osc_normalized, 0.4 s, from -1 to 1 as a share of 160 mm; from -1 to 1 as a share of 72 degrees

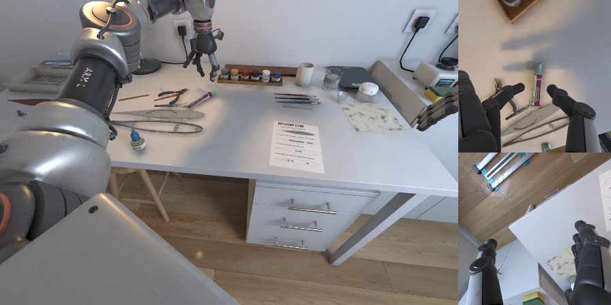R 649 -169 169, 0 0 -100, 0 100 0, 126, tips 0 -75 145, 23 74 147, 0 74 147, -23 74 147. L 677 544 90, 0 0 -100, -16 -99 0, 37, tips 0 30 145, 23 -102 129, 0 -25 146, -23 -102 129. Camera 116 46 426, 57 40 -71, 57 -82 0

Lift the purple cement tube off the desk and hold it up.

[0.000, 0.000, 0.000, 0.000, 0.000, 0.000, -1.00, 0.000, 0.000, 0.000, 0.000, 0.000, 0.000, 0.000, 0.000, 0.000, 0.000, 0.000, 0.000, -0.053, -0.029, -0.081, 0.000, 0.000, 0.000, 0.55, 0.000, -0.039, 0.006, 0.000, -0.005, 0.003, 0.000, -0.034, 0.014, 0.000, -0.005, 0.003]
